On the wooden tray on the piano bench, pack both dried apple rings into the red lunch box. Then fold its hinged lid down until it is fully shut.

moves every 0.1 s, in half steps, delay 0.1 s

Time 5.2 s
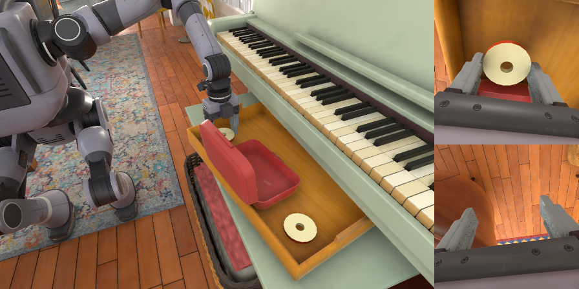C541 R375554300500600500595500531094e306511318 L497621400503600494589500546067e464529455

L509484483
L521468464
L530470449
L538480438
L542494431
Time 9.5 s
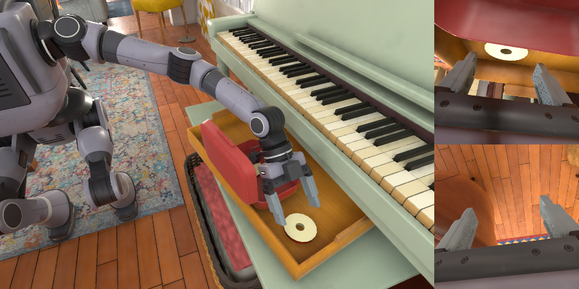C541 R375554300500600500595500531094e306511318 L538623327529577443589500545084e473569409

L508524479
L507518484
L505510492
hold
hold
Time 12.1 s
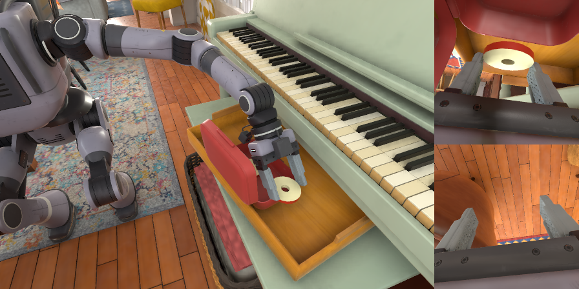C541 R375554300500600500595500531094e306511318 L532613339530579447587499549067e475560424

L469518561502498503500
L480532540502498503500
L489548525
L495556515503498501500
L497550507
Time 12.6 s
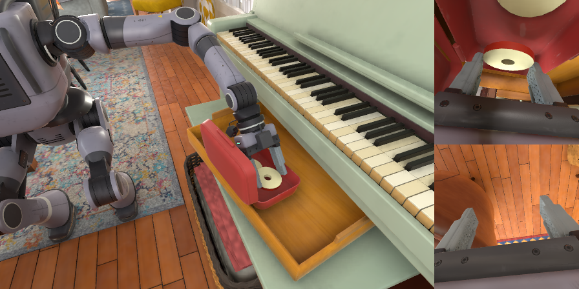C541 R375554300500600500595500531094e306511318 L526621352530581449586500551067e474550437

L498536501500498500512
L500518500
hold
hold
hold
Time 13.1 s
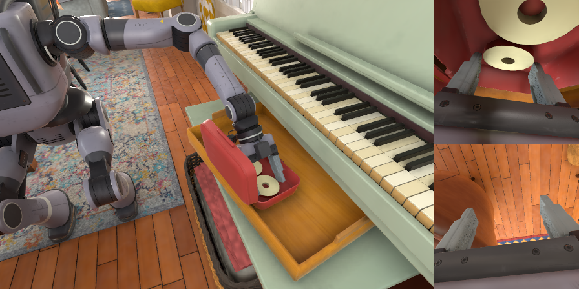C541 R375554300500600500595500531094e306511318 L525628352530581449586500552079e474553435

hold
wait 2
L501472502503500501460
L502442503504500500460
L500416504508500502460
L497406507514500503500
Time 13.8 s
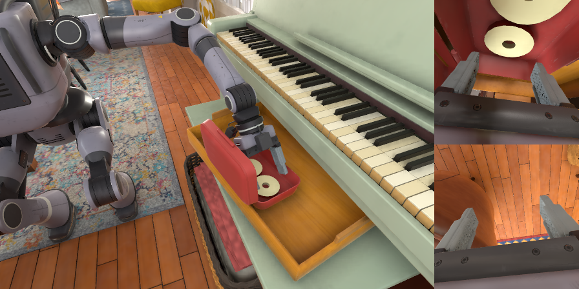C541 R374554300500600500595500531094e306511318 L526619353530582452586499552079e474551437

L492400510518498503460
L488398507520498502460
L482398506523498503500
L477404504524496502500
L469410500524496502500
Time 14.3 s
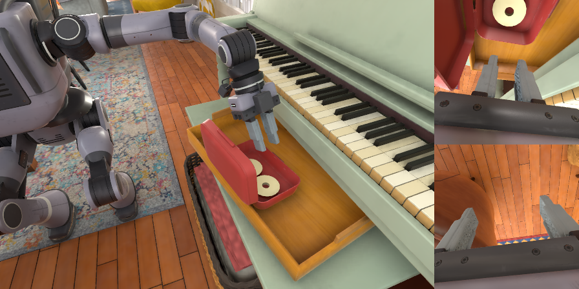C541 R375554300500600500595500531094e306511318 L522591355528590468585492552012e474547437

L459420494526496501500e511522440
L447442485525496499500
L435466476523494496500
L421492473525494495500
L412508469526494494500e499512431
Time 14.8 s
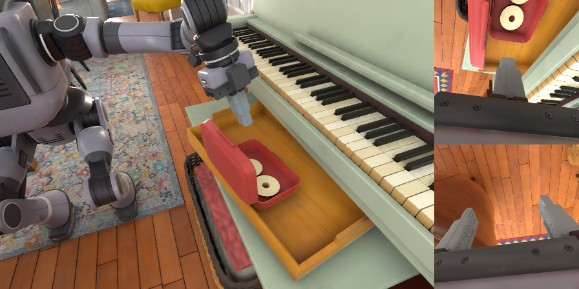C541 R375554300500600500595500531094e306511318 L507575352530595490582479553000e476553422

L416522468524494493500e498496441
L424530473524496493500e497480453
L441544484522498494500e496486463
L465556495519498496500e496498474
L488564507517498497500
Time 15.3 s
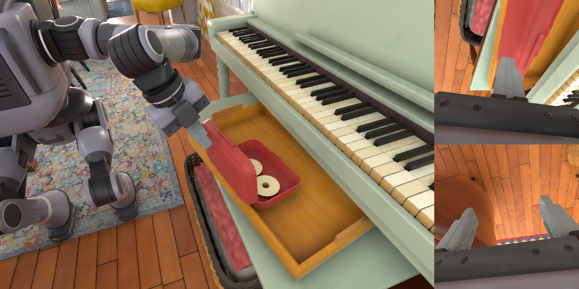C541 R375554300500600500595500531094e306511318 L488584345537592513578462550000e475552408

L507562516514500496500
L511542514509500499500
L506514506
hold
hold
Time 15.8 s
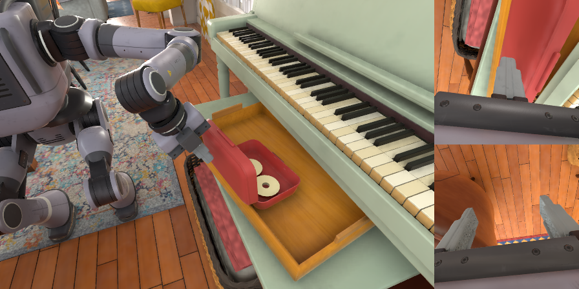C541 R374554300500600500595500531094e306511318 L489594348538590521577456547000e475554407

L521494511
L545488525
L564486534
L576486541
L582498544
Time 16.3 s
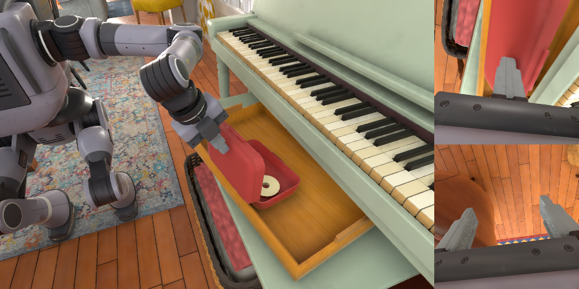C541 R375554300500600500595500531094e306511318 L499592353538590521577457547000e476553412

L580514545
L577532543
L572546539
L563562535
L551570528
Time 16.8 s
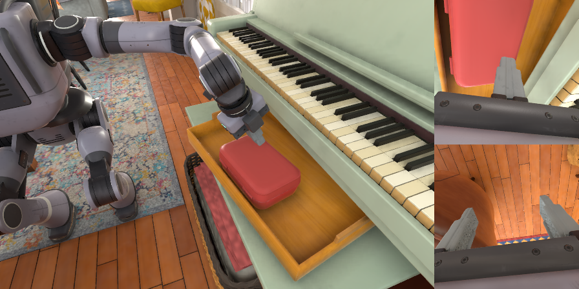C541 R375554300500600500595500531094e306511318 L521600365538590521577457547000e476552421

L531564517
L511550507
L501528502
hold
hold
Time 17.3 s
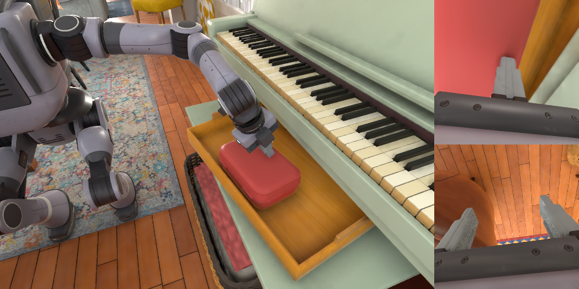C541 R375554300500600500595500531094e306511318 L526612369538590521577456547000e476555422

L487472494
L475444489500500500540
L459428485500500500540
L442428481500500500540
L431426478502500499540e503480493
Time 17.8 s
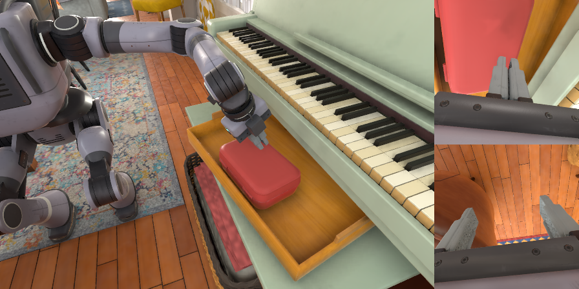C541 R375554300500600500595500531094e306511318 L519600366538590521577456547021e476553423

L430430476502498499540e501482483
L438440478501498502540e500496477
L450452483501500502519e500498481
L472474491
hold
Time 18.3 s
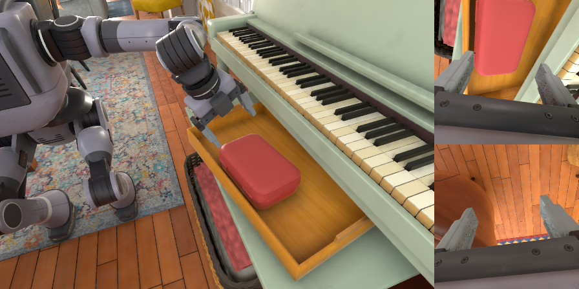C541 R375554300500600500595500531094e306511318 L503584361539590521577456547094e476550419

hold
hold
hold
hold
hold
